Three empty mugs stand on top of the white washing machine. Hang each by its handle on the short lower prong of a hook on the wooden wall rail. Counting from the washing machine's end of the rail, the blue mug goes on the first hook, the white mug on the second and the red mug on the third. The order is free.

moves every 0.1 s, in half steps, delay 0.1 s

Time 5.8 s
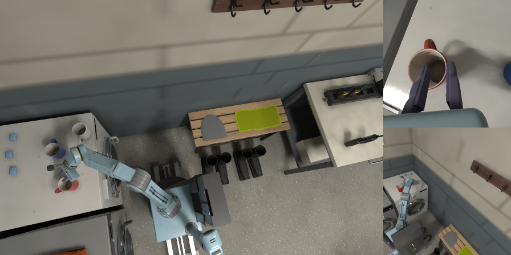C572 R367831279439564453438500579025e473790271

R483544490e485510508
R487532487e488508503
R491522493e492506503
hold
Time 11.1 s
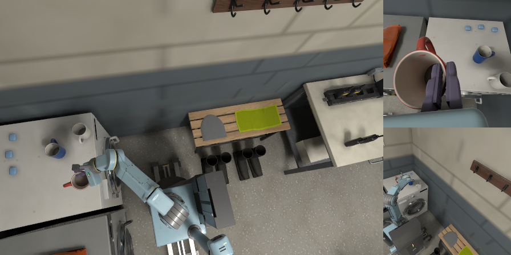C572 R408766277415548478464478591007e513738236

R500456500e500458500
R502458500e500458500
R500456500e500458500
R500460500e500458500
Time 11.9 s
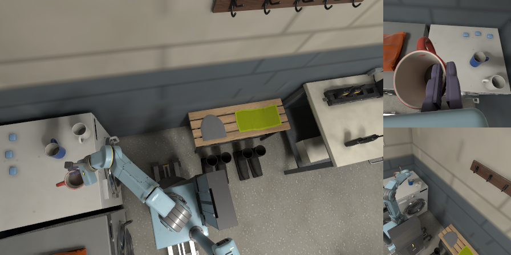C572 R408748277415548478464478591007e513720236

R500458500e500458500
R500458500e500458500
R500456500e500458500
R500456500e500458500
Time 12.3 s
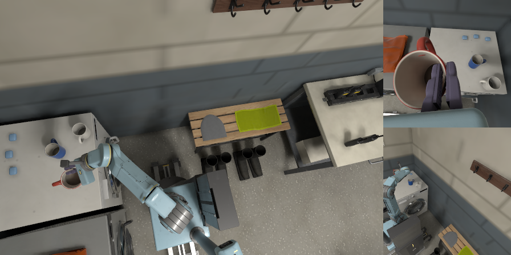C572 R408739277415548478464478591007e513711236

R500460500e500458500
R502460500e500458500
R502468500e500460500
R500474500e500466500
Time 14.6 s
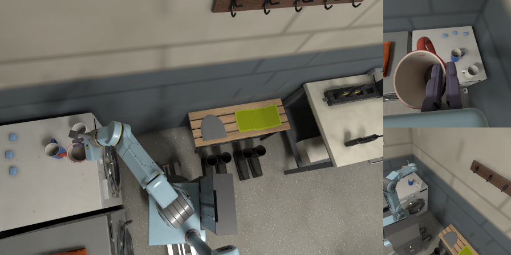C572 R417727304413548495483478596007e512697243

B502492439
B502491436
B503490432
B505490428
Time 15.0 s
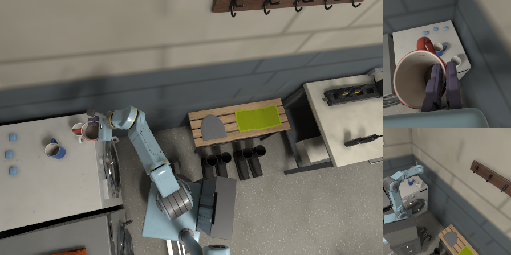C572 R429727328413548512501478598007e512697250

B506489425
B506488422
B507488420
B508488418
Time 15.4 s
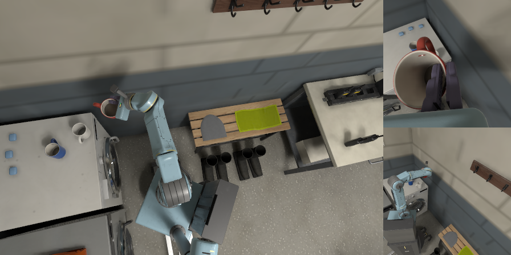C572 R449727353418548531523478595007e511697259

B509489418
B510489416
B511489414
B512490413
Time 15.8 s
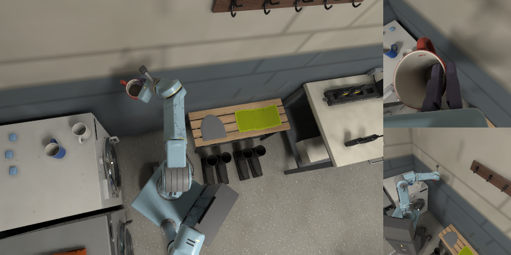C572 R475727376428548550546478586007e512697269

B513490412
B514491414
B514492414
B514493415
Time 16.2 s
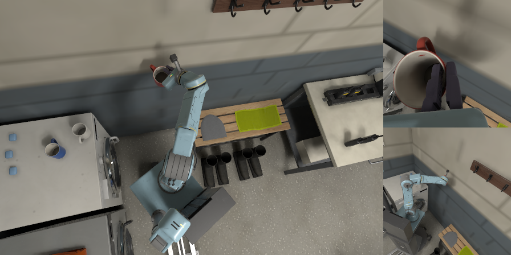C572 R506727392444548567566478572007e514697279

B514495417
B514496417
B513496418
B512497421
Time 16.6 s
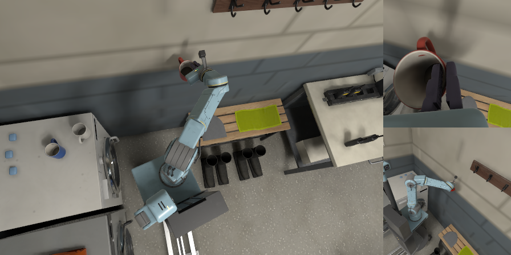C572 R536727400462548579582478553007e517697288

B512499425
B512499427
B511499431
B510501434
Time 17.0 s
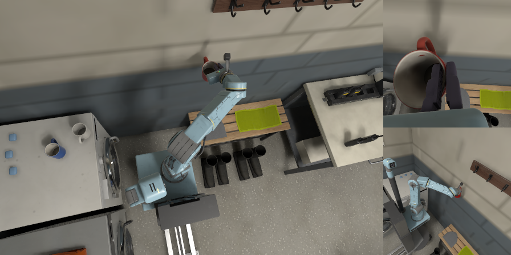C572 R564727399481548586592478533007e519697294

B508501439
B507501443
B507501447
B506501452
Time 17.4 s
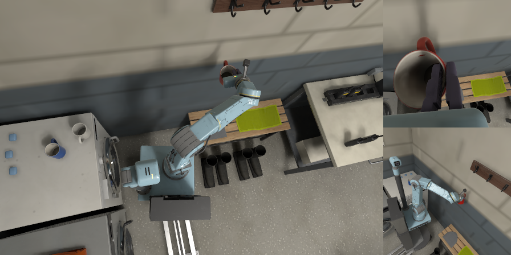C572 R586727392498548588597478515007e522697298

B505502456
B504501461
B504501467
B503501472
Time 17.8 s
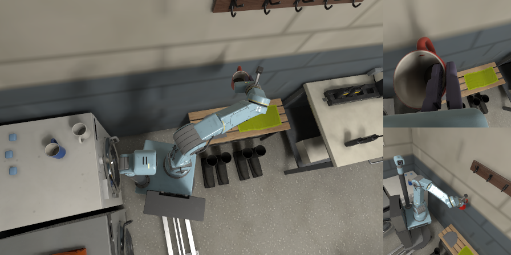C572 R600727385509548587598478502007e524697301

B502501477
B501501482
B501500488
B501500494
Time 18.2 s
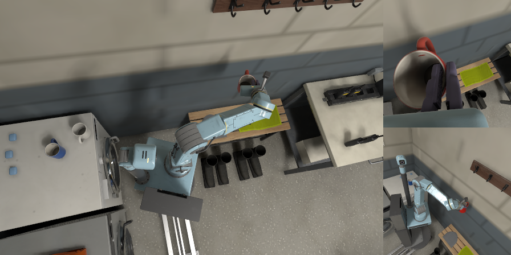C572 R607727380516548586597478494007e525697301

hold
hold
hold
hold
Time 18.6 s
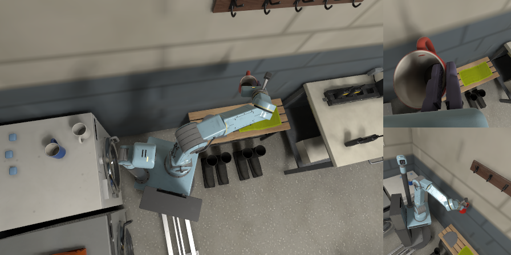C572 R608727380517548586597478493007e525697302

R513482513506504495500
R531464527509510491500
R546446542513516487500
R555434547516522482500
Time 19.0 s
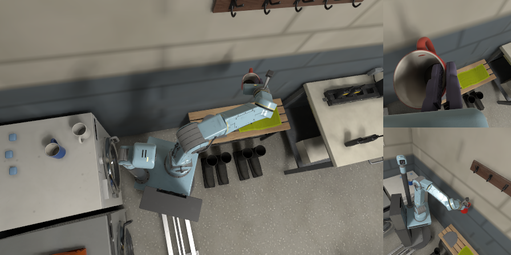C572 R611724382521545587596475489007e527697302

R555426547520524480500
R551424545520524480500
R544426540518524480500
R540426536518524480500
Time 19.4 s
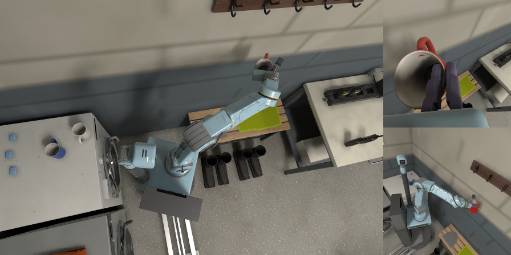C572 R622709393541529587589465470007e533697304

R533428529518524480500
R526426523520524480500
R518424520520524480500
R514430515518524480500
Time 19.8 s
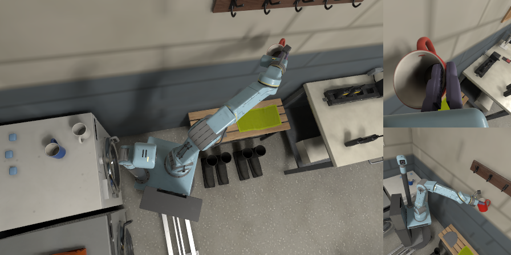C572 R630694399559511580576459450007e538698306

R507442509515520484500
R500458504511514489500
R498464502509510491500e493500513
R498466502507510493500e491500515
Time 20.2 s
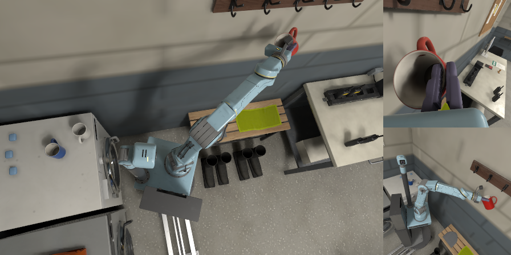C572 R631683402569497572564457436007e539698308

R494460505509512491500e493500515
R492446503513518487500
R490436501516522482500
R488444505516520482500
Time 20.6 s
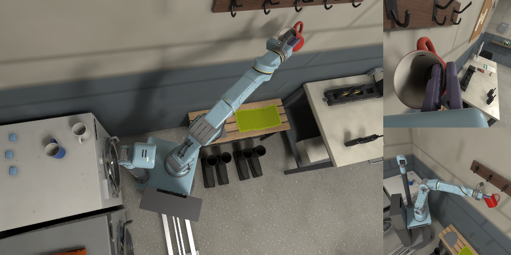C572 R631674402576486564553457427007e538698311

R489456509515518484500
R491472513511514489500
R497486512507510493500
R499494508
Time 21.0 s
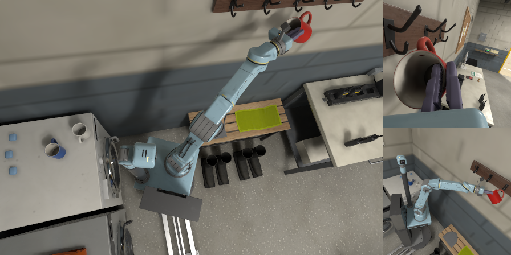C572 R629665404582472551538460417007e539699315

hold
hold
hold
R497502514502500498500
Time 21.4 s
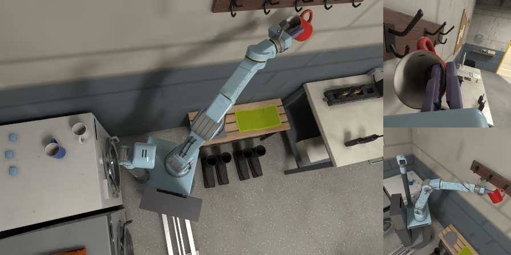C572 R628664405582471549536461415007e540699316

R495506527
R491508535502498498500
R489506531
R486506525
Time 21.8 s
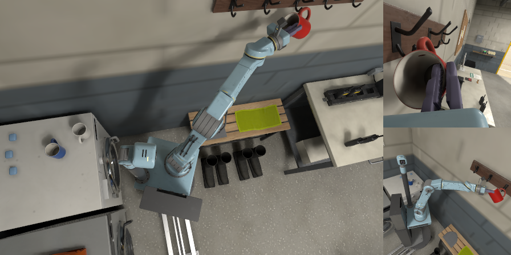C572 R627666409582470549536461415007e541700318

R484510524
R488512523
R494514521502500500500
R500520516510500499500
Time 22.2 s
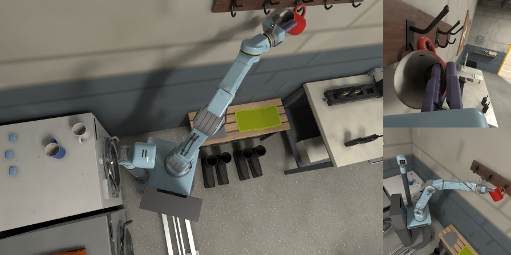C572 R625668415581469549537461415007e542701321

R501524512520498500500
R503526508524498502500
R505526506524498504500
R505524508524500504500
